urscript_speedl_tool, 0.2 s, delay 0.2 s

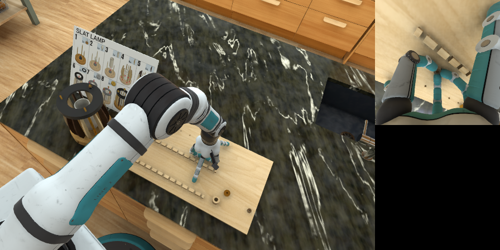R 137 947 469, 1 100 0, -75 1 66, 13, tips 0 -14 132, 112 -36 130, 8 12 132, -9 12 132, -112 -36 130. Base. Camera 954, 6 83 55, 100 -7 0

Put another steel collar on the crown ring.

speedl(in_tool([0.004, 0.001, -0.054, 0.00, 0.00, 0.00]), a=5)
rq_move(241)
set_thumb([0.000, 0.000, 0.000])
set_index([-0.020, 0.006, 0.012])
set_middle([0.000, 0.000, 0.005])
set_ring([0.000, 0.000, 0.000])
set_little([0.029, 0.009, 0.021])
set_base([0.000, 0.000, 0.00])
